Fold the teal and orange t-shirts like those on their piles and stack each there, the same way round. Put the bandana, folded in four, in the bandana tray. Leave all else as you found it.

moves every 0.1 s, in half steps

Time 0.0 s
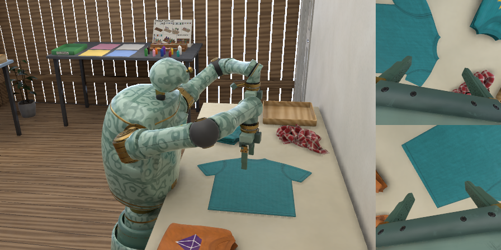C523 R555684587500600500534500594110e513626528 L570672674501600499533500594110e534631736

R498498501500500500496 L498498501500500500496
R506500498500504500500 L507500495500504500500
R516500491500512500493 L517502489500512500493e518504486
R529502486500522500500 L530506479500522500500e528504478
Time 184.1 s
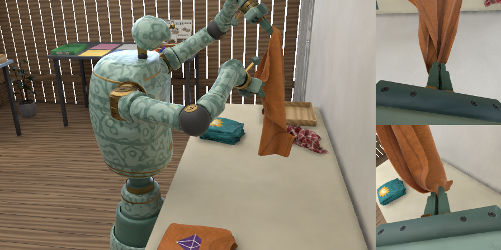C523 R570625610559559555569498428003e505611519 L583573638564569466547500588002e531580711

R484484476496492506500 L489512515501524502500
R484482476494492507500 L486512514501526502500
R482482477494492507500 L484512513501526502500
R484482476494492507500 L484510513501524502500
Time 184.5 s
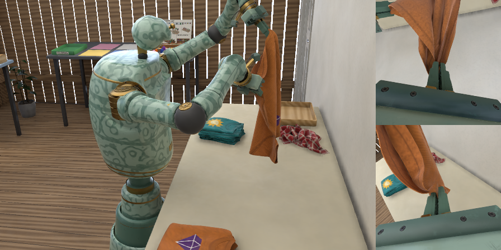C523 R567622605553564556573499432003e502608516 L581576641556570455563500578002e532585716

R484482476496490506500 L486512512501524502500
R482480477496490506500 L485512510501524502500
R484482476493490505500 L485512510501524502500
R485482478493488505500 L483514511501526502500
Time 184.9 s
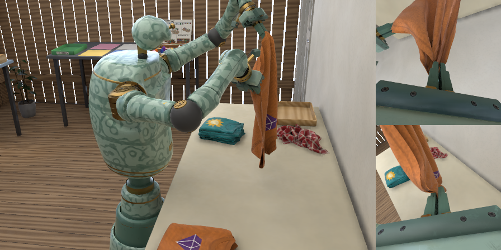C523 R563618600546568557578499438003e499605513 L578578643546570446576500565002e532590721

R485482478493488505500 L483514511501526502500
R484480476493486503500 L485514510503524501500
R482480477493484503500 L484514509503524501500
R485480478493486503500 L484516509503524501500
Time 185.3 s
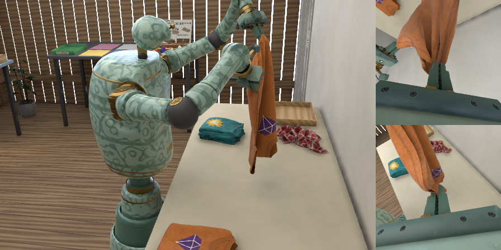C523 R560614595538572558585498447003e497603512 L574582646535572440587499550002e532594724

R485480478491486504500 L485516510503524501500
R485480478491486504500 L483516511503524501500
R485480478493486505500 L482516509503524501500
R485480478493486505500 L482518509503526501500
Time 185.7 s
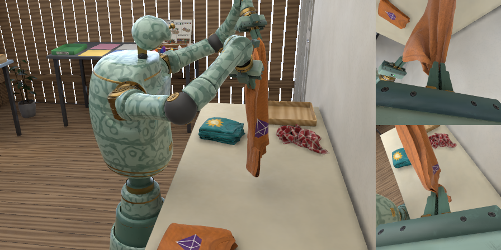C523 R557610590530577557590498456003e496599511 L571586648524573436594499534002e532598726

R485480478493484503500 L484518509503526501500
R485480478491484504500 L484520509503524501500
R487480477491486504500 L484520509503524501500
R486480480493486503500 L482520509503524501500
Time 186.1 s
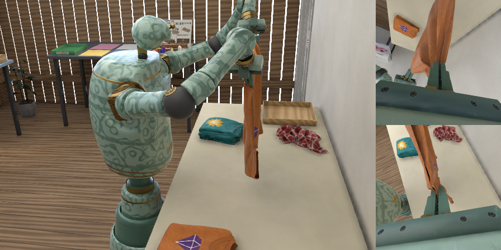C523 R554606585521581555594498467003e495595512 L568590650511574434599499516002e532602727

R486480480493486503500 L482520509503524501500
R487480477493486503500 L481520507503524501500
R487478479493486503500 L483520507503526501500
R486478480491486506500 L483520507503526501500
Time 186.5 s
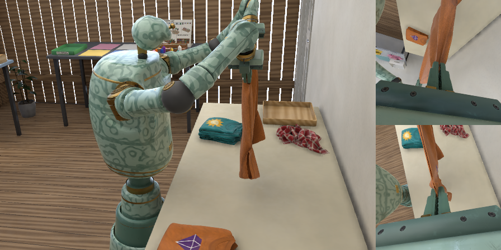C523 R552601580514584552597498477003e494591513 L564595651499576434600499497002e532604728

R486480480491486504500 L483520507503524501500
R490484485494488502500 L485516506503518501500
R494488490496492501500 L489510504500512500500
R495492493 L494506502500508500500
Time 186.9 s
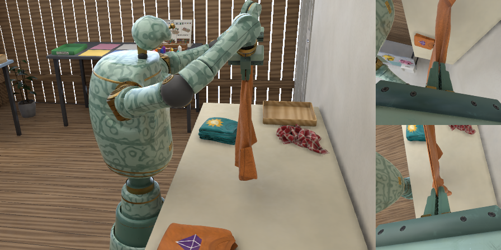C523 R550598577508586550599499485003e494587514 L562598652491576436599500485002e532606728

hold
hold
hold
hold
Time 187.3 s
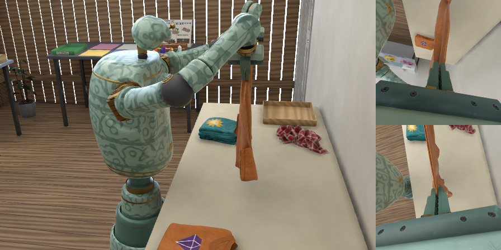C523 R550598577508586550599499484003e494587514 L562598652490576436599500484002e533606728

hold
L496498501
hold
hold
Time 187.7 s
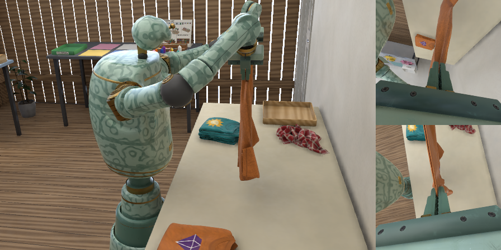C523 R550598577508586550599499484003e494587514 L561598652490576436599500484002e532606728

L497500499
hold
hold
hold
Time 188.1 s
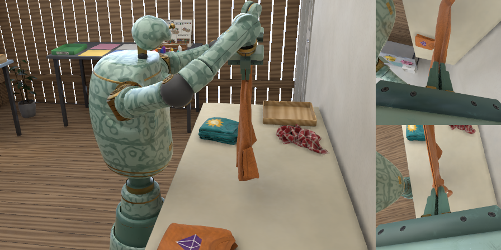C523 R550598577508586550599499484003e494587514 L561599652490576436599500484002e532606728

hold
hold
hold
hold
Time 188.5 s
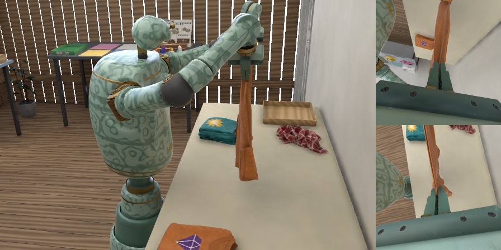C523 R550598577508586550599499484003e494587514 L561599652490576436599500484002e532606728

hold
hold
hold
hold
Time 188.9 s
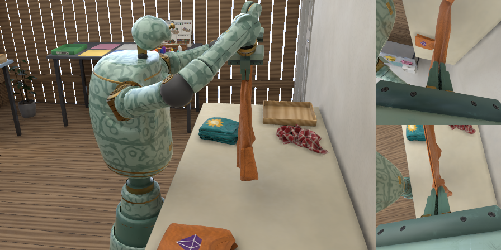C523 R550598577508586550599499484003e494587514 L561599652490576436599500484002e533606728

hold
hold
hold
hold
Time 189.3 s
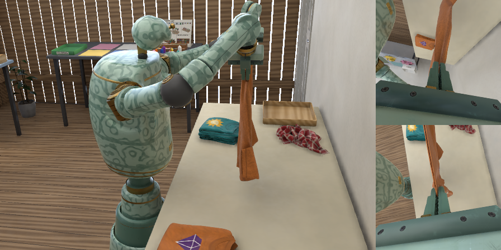C523 R550598577508586550599499484003e494587514 L561599652490576436599500484002e533606728

hold
hold
hold
hold
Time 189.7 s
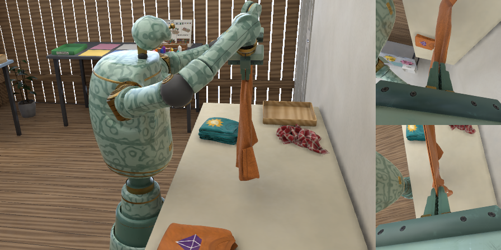C523 R550598577508586550599499484003e494587514 L561599652490576436599500484002e533606728

hold
hold
hold
hold
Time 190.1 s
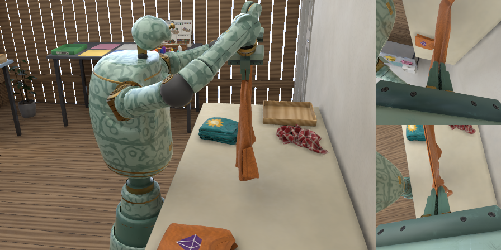C523 R550598577508586550599499484003e494587514 L561599652490576436599500484002e532606728

hold
hold
hold
hold
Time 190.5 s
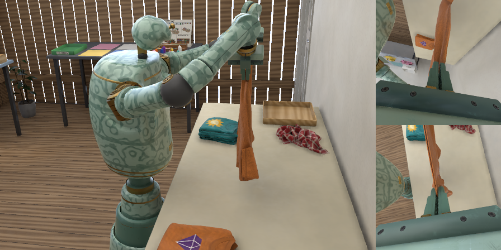C523 R550598577508586550599499484003e494587514 L561599652490576436599500484002e532606728

hold
hold
hold
hold
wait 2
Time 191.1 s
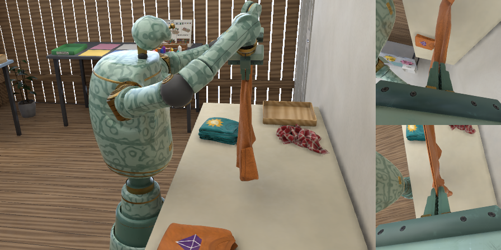C523 R550598577508586550599499484003e494587514 L561599652490576436599500484002e532606728

hold
hold
hold
hold
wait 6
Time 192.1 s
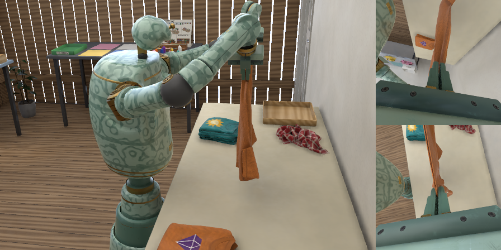C523 R550598577508586550599499484003e494587514 L561599652490576436599500484002e532606728

hold
hold
hold
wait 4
B500501500
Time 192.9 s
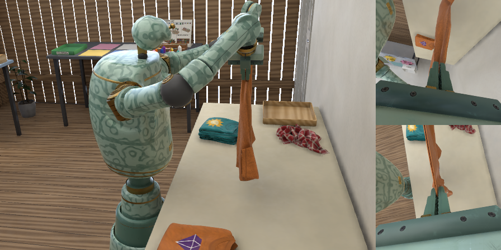C523 R550598577508586550599499484003e494587514 L561599652490576436599500484002e532606728

B499507496
B499516490
B498526484
B497535480
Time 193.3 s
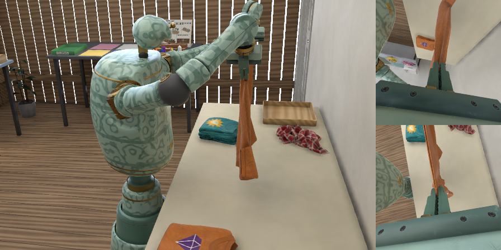C523 R549598580510586550598499482003e491587519 L562598655488576437598500482002e536606732

B497542475
L500498504 B497547472
B496549471
B496548472
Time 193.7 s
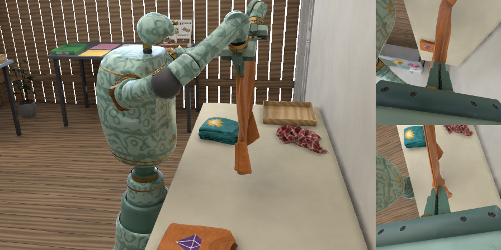C523 R546598592514586548597499474003e484587535 L566598665483576437597500474002e545606743

B497545474
B497538477
B497530482
B498521488
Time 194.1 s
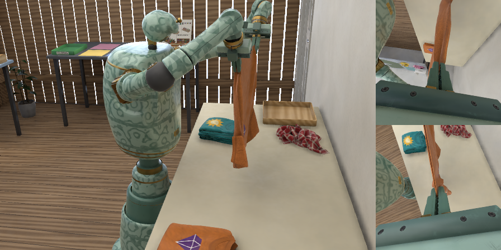C523 R545598602517587547595499467003e479587549 L570599674479576439595500467002e554606753

B499510494
hold
hold
hold
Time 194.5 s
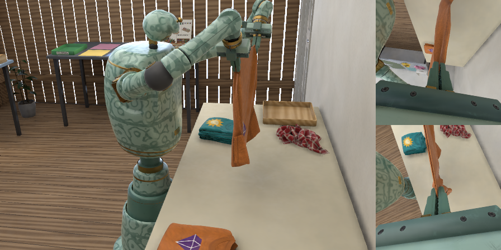C523 R545598603517586547594499466003e478587552 L570598674478576439594500466002e556606754

hold
hold
hold
hold
